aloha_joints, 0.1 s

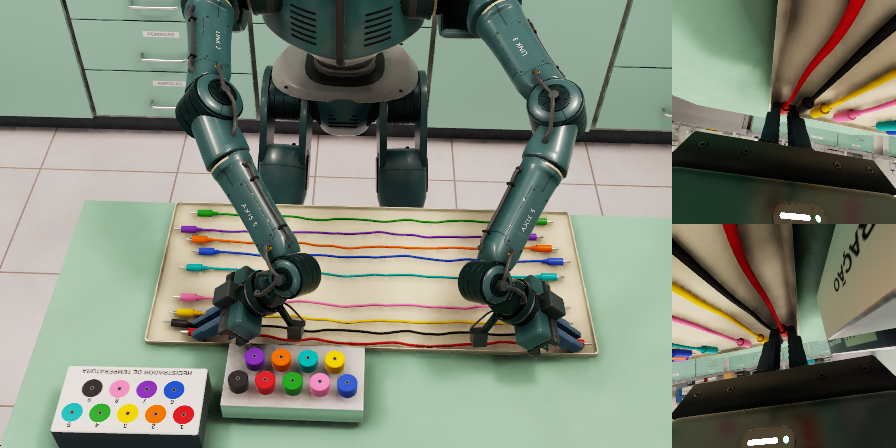R joints 85 -3 -126 37 79 -96 -49, 591 -200 22, 1 -74 -67, 100 2 0, 12. L joints 82 26 -110 55 57 -95 -53, 583 388 19, -1 75 -66, -100 -1 0, 12. Torso joints 341. Base. Camera 1357 53 1114, -68 -3 -74, -5 100 0
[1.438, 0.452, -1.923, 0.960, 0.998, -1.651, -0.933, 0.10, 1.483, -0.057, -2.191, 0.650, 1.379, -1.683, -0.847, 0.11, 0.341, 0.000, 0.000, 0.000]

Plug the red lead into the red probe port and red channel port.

[1.471, 0.467, -1.943, 0.995, 1.040, -1.646, -0.924, 0.00, 1.511, -0.033, -2.175, 0.704, 1.390, -1.679, -0.823, 0.00, 0.344, 0.000, 0.000, 0.000]
